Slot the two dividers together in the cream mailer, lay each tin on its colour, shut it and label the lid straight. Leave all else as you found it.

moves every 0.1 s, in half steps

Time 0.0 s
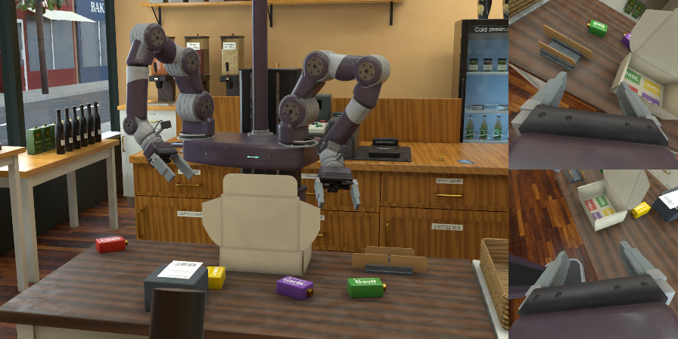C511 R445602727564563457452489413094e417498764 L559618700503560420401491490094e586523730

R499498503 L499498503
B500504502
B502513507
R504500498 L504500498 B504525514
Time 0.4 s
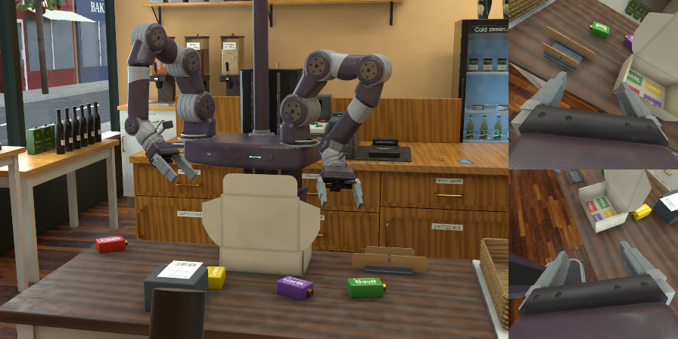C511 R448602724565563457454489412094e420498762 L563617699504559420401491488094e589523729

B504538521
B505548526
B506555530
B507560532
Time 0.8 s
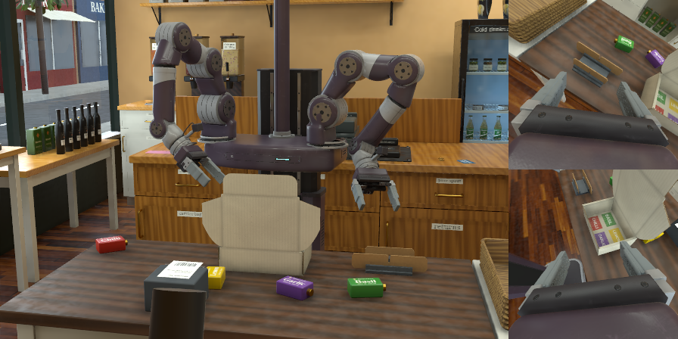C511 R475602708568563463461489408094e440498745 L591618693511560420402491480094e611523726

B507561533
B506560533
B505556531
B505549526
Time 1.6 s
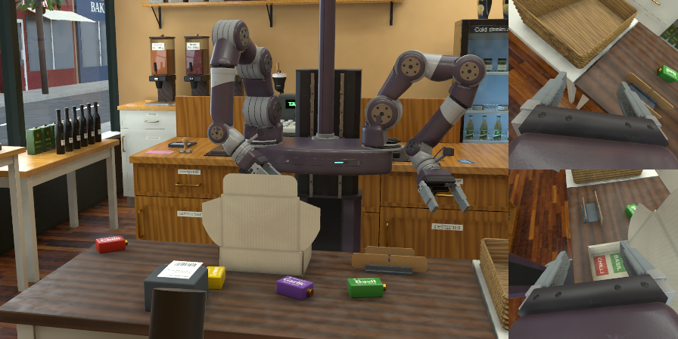C511 R518602688573563473474489404094e481498718 L635618688521560423406490467094e654523724

hold
hold
hold
hold
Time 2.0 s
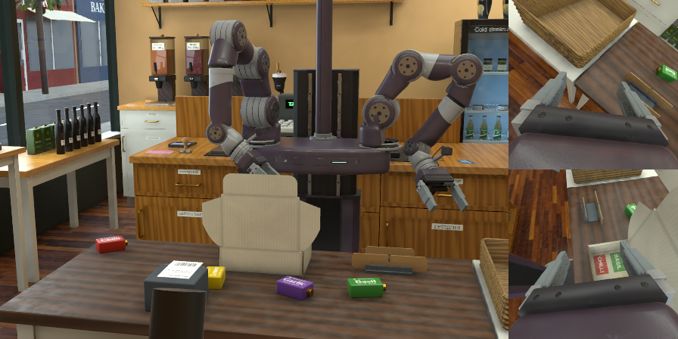C511 R517602688573563473474489404094e482498718 L634618689521560423406491467094e654523724

hold
hold
hold
R520510491501500502491
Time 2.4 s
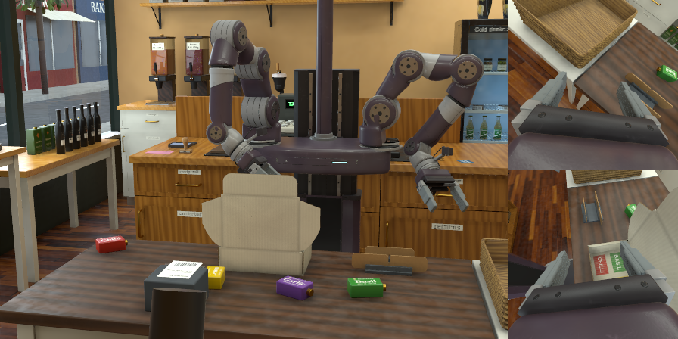C511 R518603688573563473474489404094e482498718 L634618689521560423406491467094e654523724

R547522477504500505475
R568532465506500508500
R581538457507500510484
R587542454508500512500
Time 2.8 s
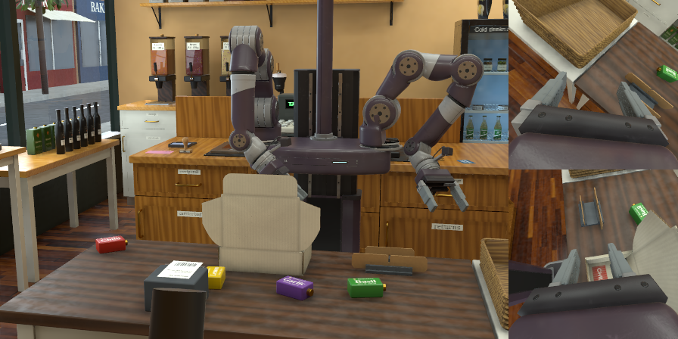C511 R534611679568569477475492403053e494502710 L635618688521560423406491467094e654523724

R589542453508500512484
R589542453507500510500
R589542453507500510497
R589542453507500510500
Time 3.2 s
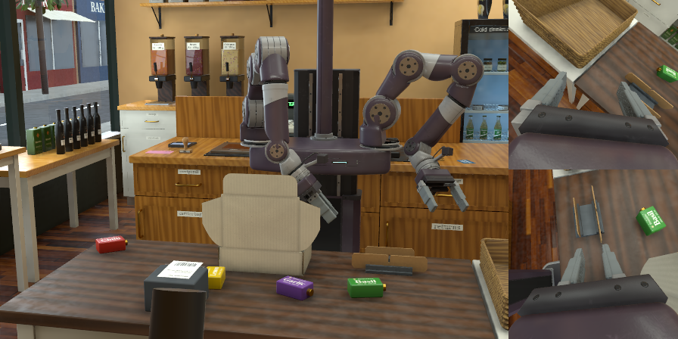C511 R554621668562576483477497403034e512510702 L635618688521560423406491467094e654523724

R587540454507500510500
R578536458504500509500
R565528464503500507500
R549522473502502505500
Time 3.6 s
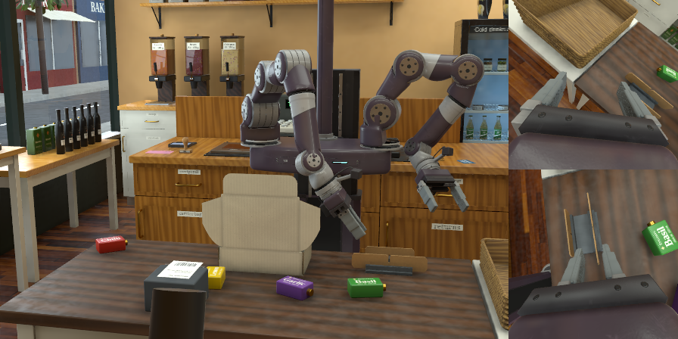C511 R571629659557581487477500403034e525519697 L635618688521560423406491467094e654523724

R534514483502502504500
R516506491
R504500498498500501500
hold
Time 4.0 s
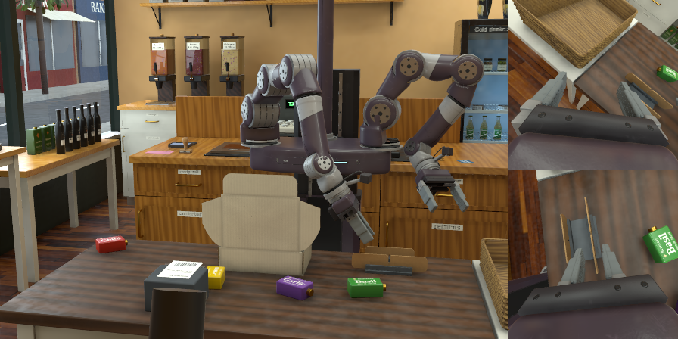C511 R574630658556582487477500403034e529521696 L635618688521560423406491467094e654523724

hold
hold
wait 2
R496496502
hold
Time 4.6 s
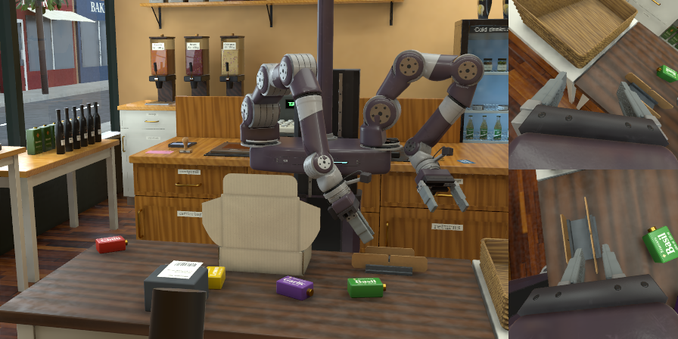C511 R574630657556582486477500403034e529521696 L635618688521560423406491467094e654523724

R497498503
hold
hold
R508518503500500500496
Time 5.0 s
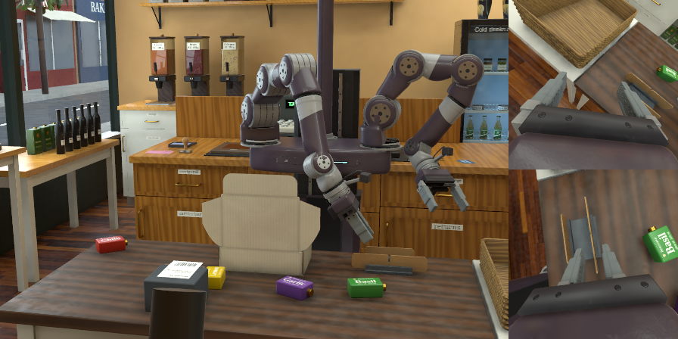C511 R574631658556582486477500403034e529521697 L635618688521560423406491467094e654523724

R515538504502498499492
R516544502
R515540500500500500500
R513536501
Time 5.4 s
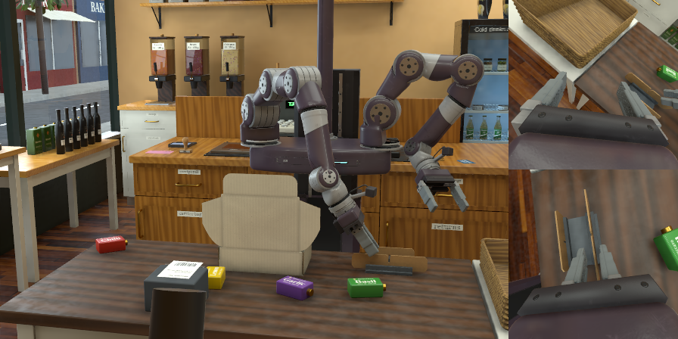C511 R578640658556582488478501402026e532529694 L635618688521560423406491467094e654523724

R509528500
R504514500
R500502500498500501497
R498498501
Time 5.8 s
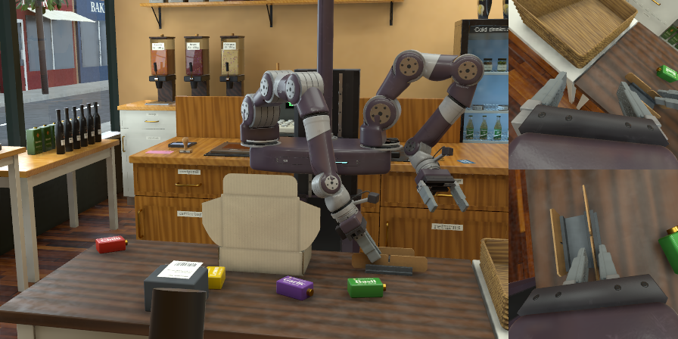C511 R579643657556582487478500402023e533533694 L635618688521560423406491467094e654523724

R499498503500500500477
hold
hold
hold
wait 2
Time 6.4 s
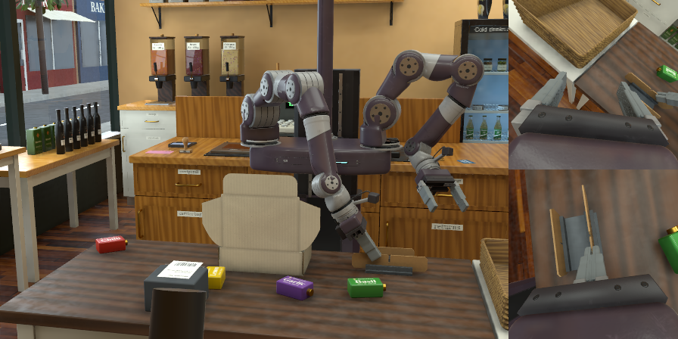C511 R579643657556582487478500403002e533533694 L635618688521560423406491467094e654523724

R497480503
R495460504
R492446506
R480442509
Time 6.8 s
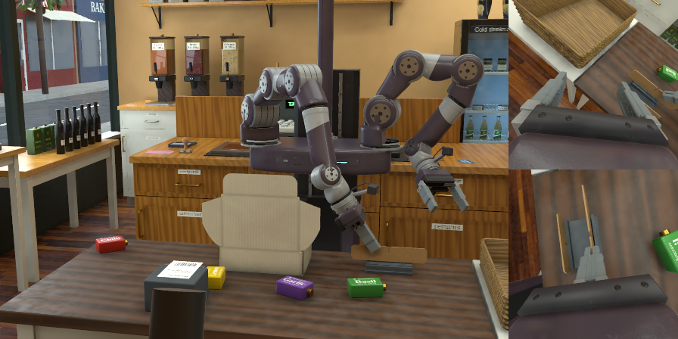C511 R578636658556582487478500403002e532527695 L635618688521560423406491467094e654523724

R444444521
R409452532
R391456536
R388460538
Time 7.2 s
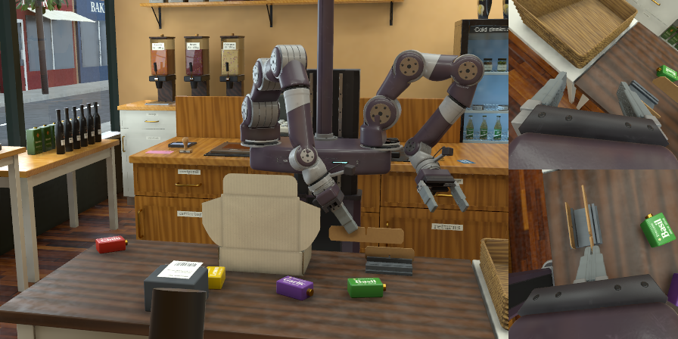C511 R561625663556582487477500403002e520514699 L635618688521560423406491467094e654523724

R386466534
R383476529
R379486520
R376494517
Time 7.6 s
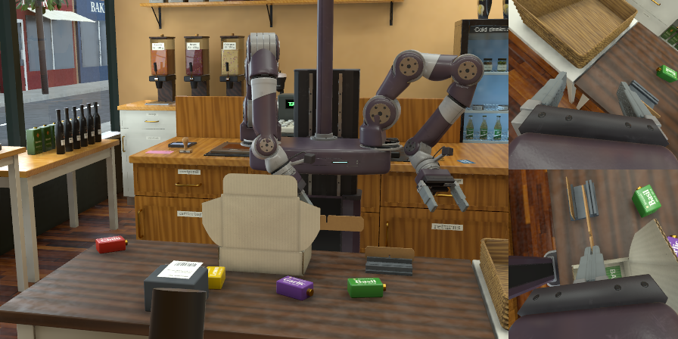C511 R536619669556582487478500403002e503507703 L635618688521560423406491467094e654523724

R372504518
R375512519500500500500
R388520524
R404528526
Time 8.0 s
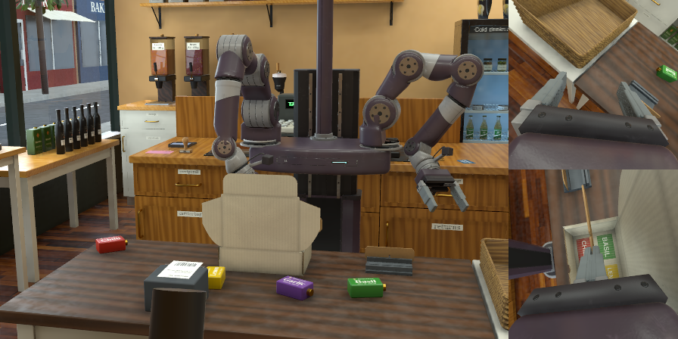C511 R509621673557581487478500403002e484509704 L634618688521560423406491467094e654523724

R428528526
R452520520
R474510512
R491504504
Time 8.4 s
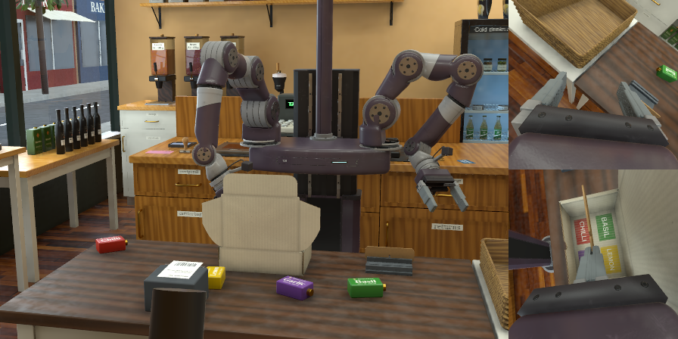C511 R498626677557581487478500403002e475512706 L634618688521560423406491467094e654523724

hold
hold
hold
R502518504
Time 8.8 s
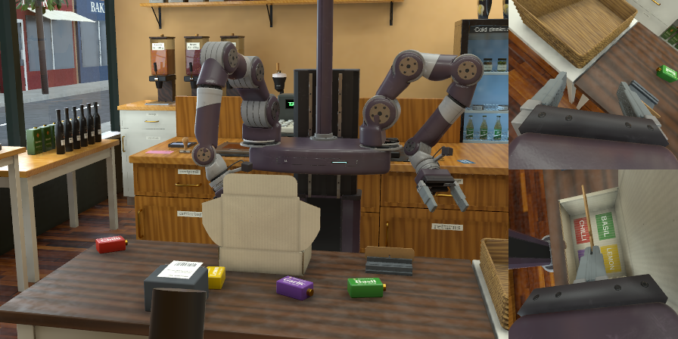C511 R498626677556582487478500403002e475513705 L634618688521560423406491467094e654523724

R502540505499500503500
R502550504
R499554503
R498548501
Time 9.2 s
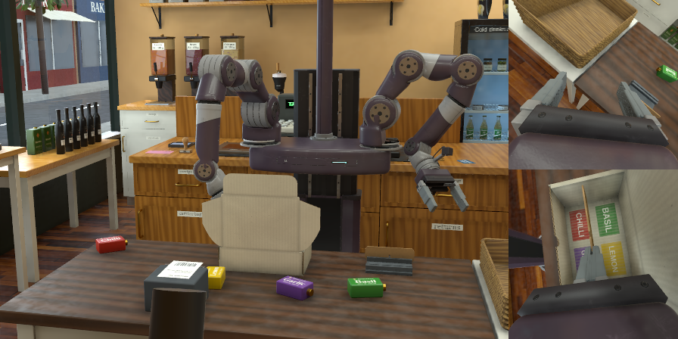C511 R499638678556582488478500402002e474522701 L634618688521560423406491467094e654523724

R498540501
R498532501
R499522503
R499510503
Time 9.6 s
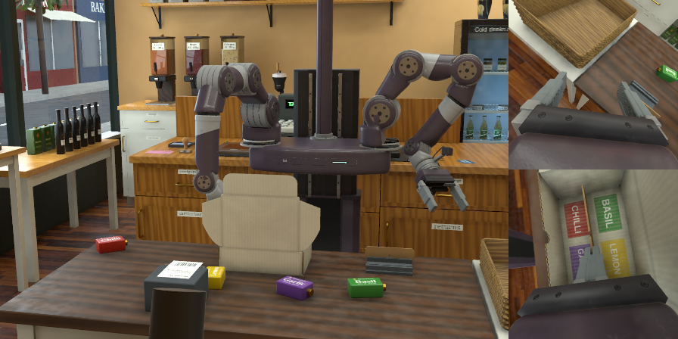C511 R499644678556582487478500402002e473528699 L634618688521560423406491467094e654523724

hold
hold
L496502500507512492497
L489504496517524484492
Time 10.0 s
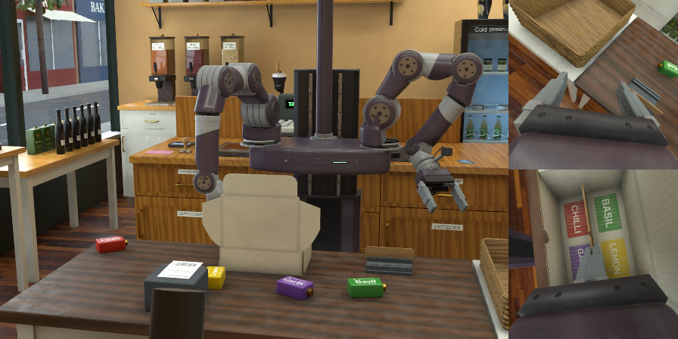C511 R499644678555582487478500403002e472529699 L634618688519562424404496473086e653522723

L486504493524532476500
L483506492529540472496
L481508493530544469500
L483508492530546469494
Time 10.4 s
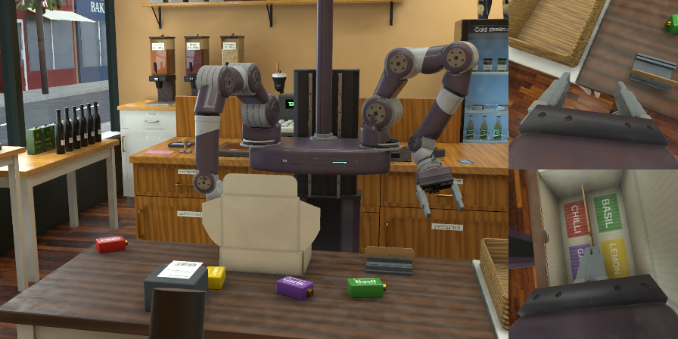C511 R498645678556582487478500402002e472529699 L631620687513572432402518500082e645514714

Re497500493 L483506492530546469500e436458465
L481506491529546472495e432460476
L481506491529548472500
L481508493530548473494
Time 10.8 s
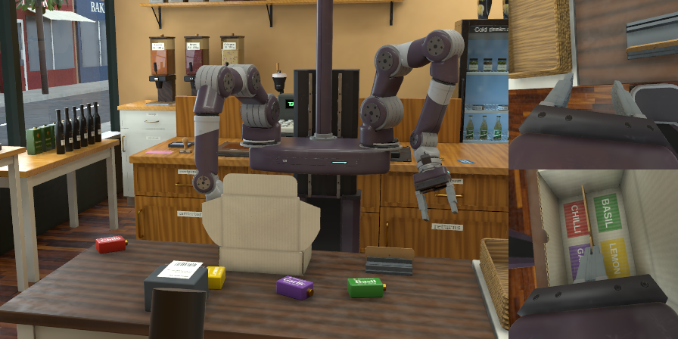C511 R498645678556582487478500402002e472529699 L627622685508584446416535541071e631506707

L481506491528548474500
R501500502 L481508491529550476492
L480508489529550478500
L478508490530550480492
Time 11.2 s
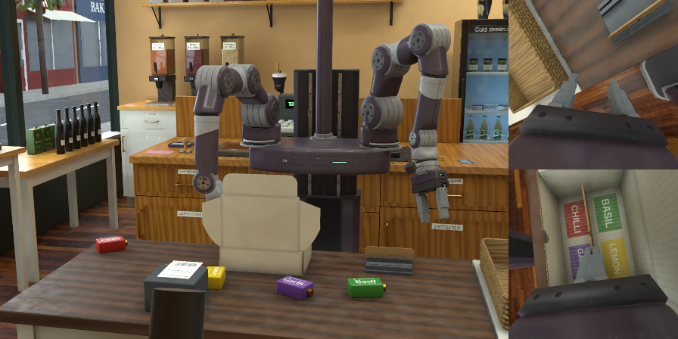C511 R498645678556582487478500402002e472529698 L622625682508593465450534580049e620502702

L477508488532552483500
L475510487534552487489
L469510485535550495500
L467512484537548503496
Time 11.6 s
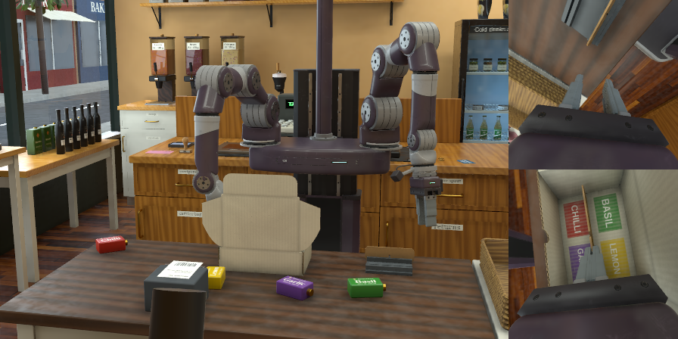C511 R498645678556582487478500402002e472529699 L617627679506599485484516597038e611501696

L464512483533540514500
L464510483529532524500
L461506482523528536500
L459506481516524550500
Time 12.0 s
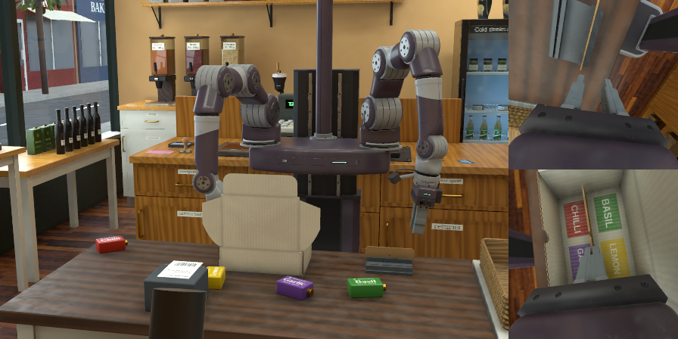C511 R498645678556582487478500402002e472529699 L609630675488599508510493599034e610506691

L458506480510518555500
L467504480502510552500
L474504486496506546500
L480502489494502536500
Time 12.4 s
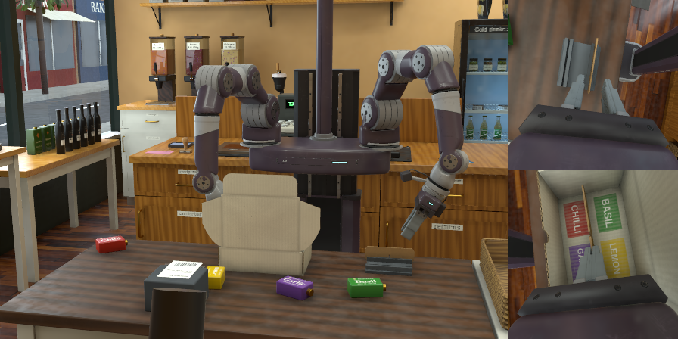C511 R498645678556582487478500402002e472529699 L599631670450585514523498597034e618516686

L489500496496500521500
L498500501
L501500502499498503500
hold
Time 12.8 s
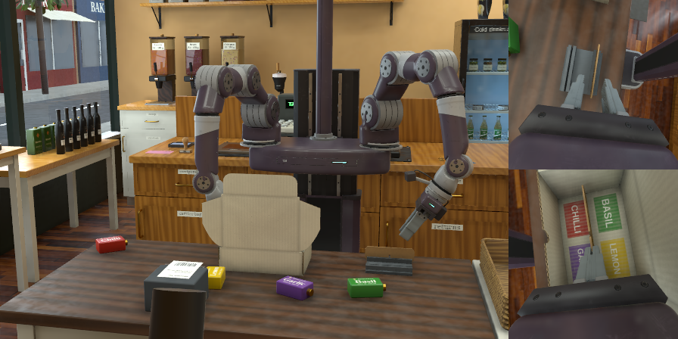C511 R498645678556582487478500403002e472529699 L598631669444582513523500597034e621519686

R501500502501500502500
hold
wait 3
L500498504
hold
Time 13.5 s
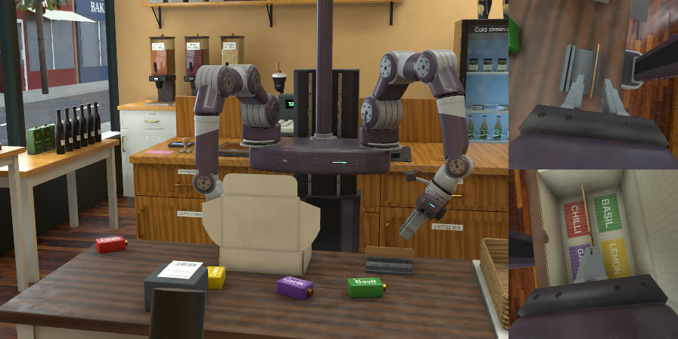C511 R499645678556582487478500403002e472529698 L599631670444582513522500597034e621519686

hold
L501498502
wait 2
L490512507500500500495
L483526510500500500492
L483534510
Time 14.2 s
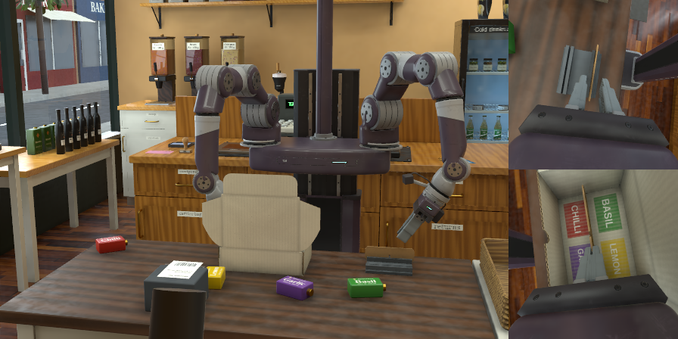C511 R499645678556582487478500403002e472529698 L597634671444582513522500597026e620521685

L485534507
L487530506
L491522504
L495512502
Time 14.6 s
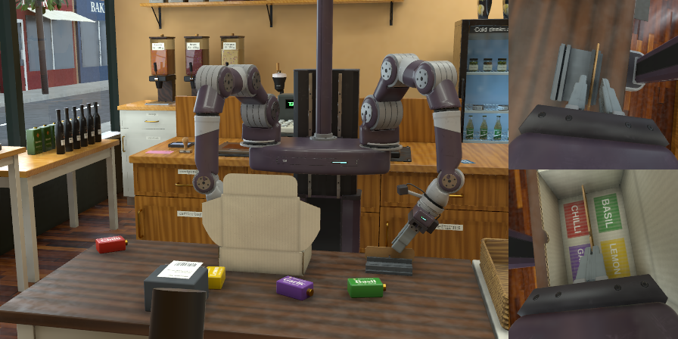C511 R499645678556582487478500402002e472529698 L594641672444582513523500597026e620527683

L498502501500500500497
hold
L499498503500500500476
hold
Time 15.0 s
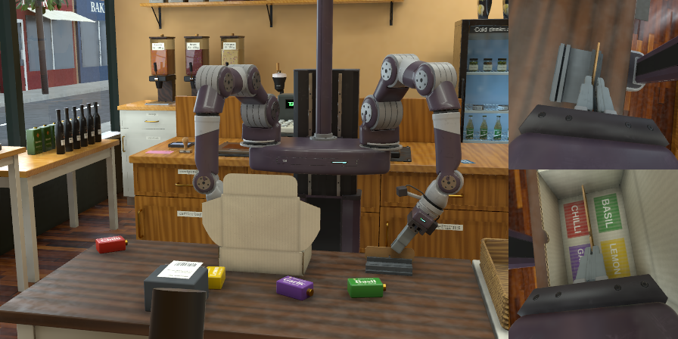C511 R499645678556582487478500403002e472529698 L594641672444582513523500597002e619527682

hold
hold
hold
hold
L501480502
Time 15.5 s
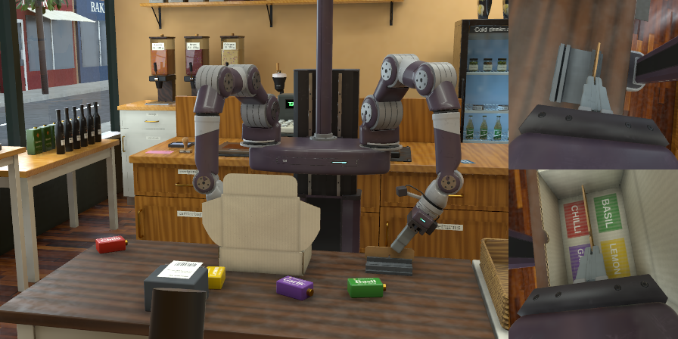C511 R499645678556582487478500403002e472529698 L594641672444582513523500597002e619527682

L501460502
L497450503499506498500
R499500503 L492452506498516496500
L484466509496534495500
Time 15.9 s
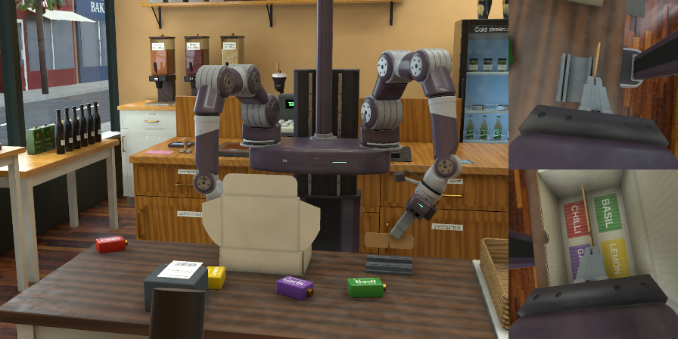C511 R499645678556582487478500403002e472529698 L593631672447583516531501595002e617518685

L479482512494550492500
L477490513493556490500
L476494515491560491500
L476494515491562491500
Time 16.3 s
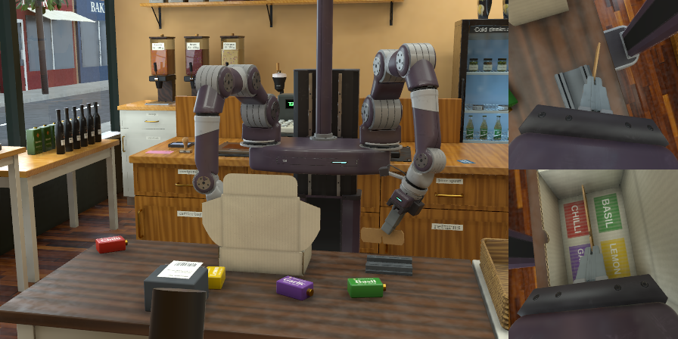C511 R499645678556582487478500403002e472529698 L588629675464588531569503572002e606515684

L475494513494560492500
L477494513494560492500
L477494513492562493500
L477494513492562493500
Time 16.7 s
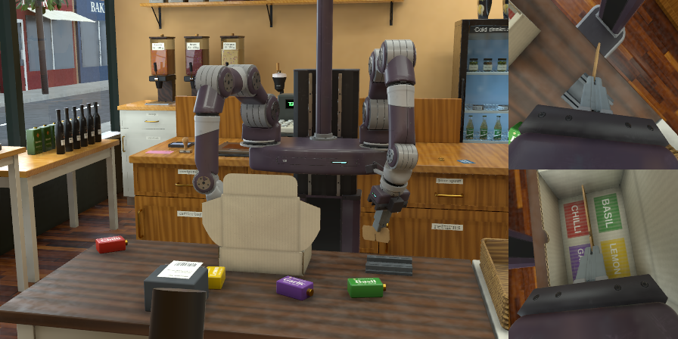C511 R499645678556582487478500403002e472528699 L583628678487591538595501532002e594512684

L478494510494562492500
L478494510497560493500
L477494508495562494500
L479494507495560494500
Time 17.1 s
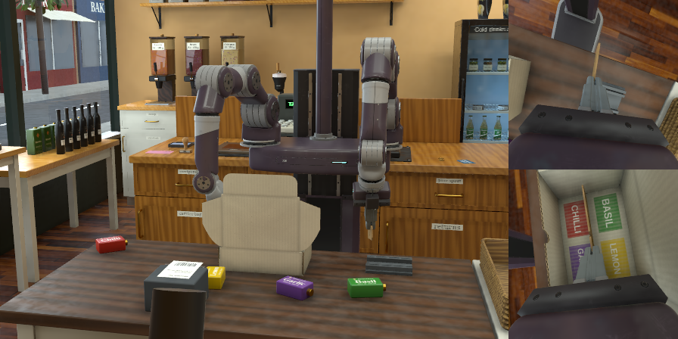C511 R498645678556582487478500403002e472528699 L578627679510593535599496484002e582511687

L477492508495562494500
L476492506495562494500
L476492506497560493500
L476492506497562493500
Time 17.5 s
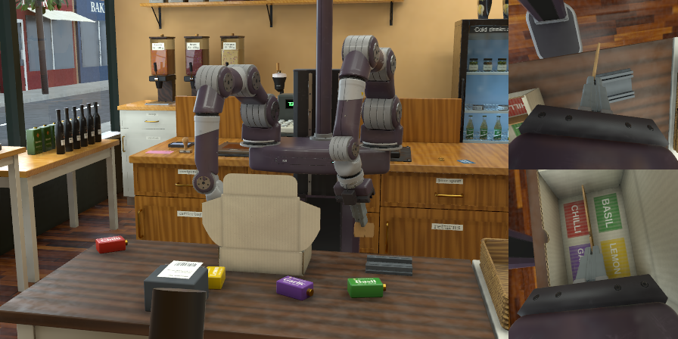C511 R498645678556582487478500403002e472528699 L573626680529593523580490441002e571509693

L476494504497562493500
L474494505497562493500
L474492505497560493500
L473492503499562492500
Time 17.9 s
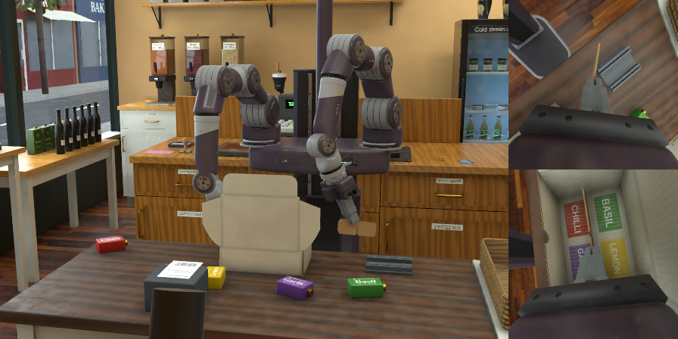C511 R498645678556582487478500403002e472528699 L568625681540592506548485414002e562508700

L470492502499562492500
L469494503499560494500
L469494503499562494500
L469494503499562492500
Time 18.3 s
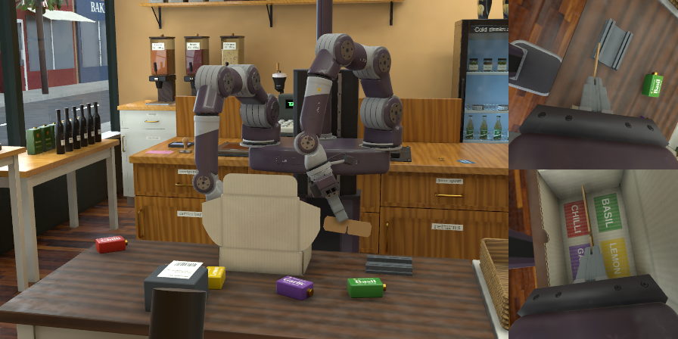C511 R498645678556582487478500403002e472528698 L560623681543589483495483402002e556508708

L466494502497560493500
L464494503499562492500
L462496504499562492500
L459498501499562492500
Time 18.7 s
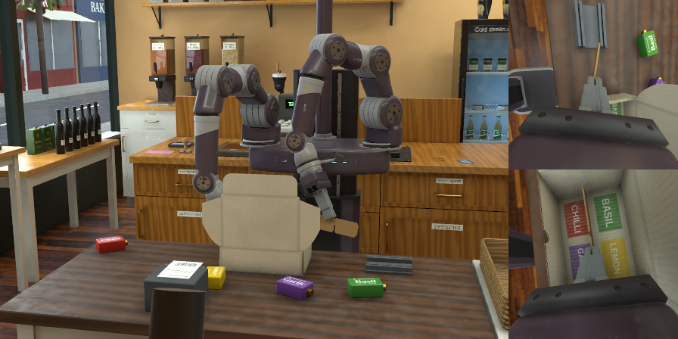C511 R498645678556582487478500403002e472529698 L551622681535586463449484415002e552508715

L457498502499562492500
L455498503499562492500
L455500503498560490500
L452502502498562490500
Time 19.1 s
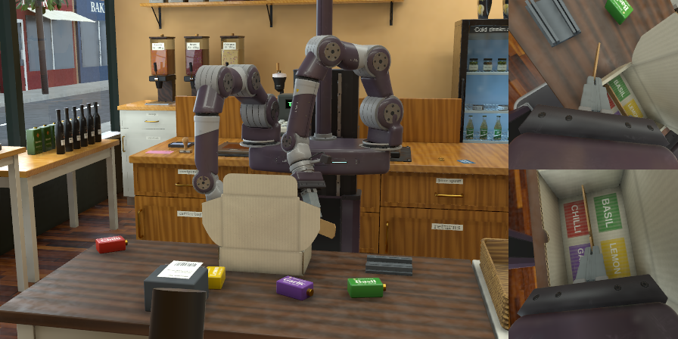C511 R498645678556582487478500403002e472529698 L541623682521583449415489449002e550509721

L450502501500562491500
L448504502500560491500
L448506502498560490500
L451506504497558493500
